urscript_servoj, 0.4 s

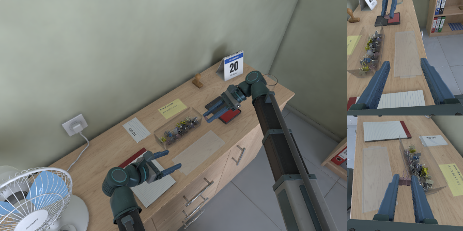R joints 38 131 131 53 -106 76, 634 -398 105, 26 77 -58, 95 -30 3, 22. L joints -13 57 80 58 -79 97, 576 -152 121, 0 -86 -52, -100 0 0, 60. Torso joints 556. Camera 275 68 858, 48 -38 -79, -64 -77 -2
servoj([0.6681, 0.131, 0.131, 0.9225, -1.8440, 1.3280]) # right
rq_move(184) # right
servoj([-0.2206, 0.057, 0.080, 1.0161, -1.3782, 1.6855]) # left
rq_move(64) # left
set_torso([0.556])

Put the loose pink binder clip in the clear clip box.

servoj([0.5897, 0.103, 0.103, 0.9473, -1.5487, 1.5780]) # right
rq_move(216) # right
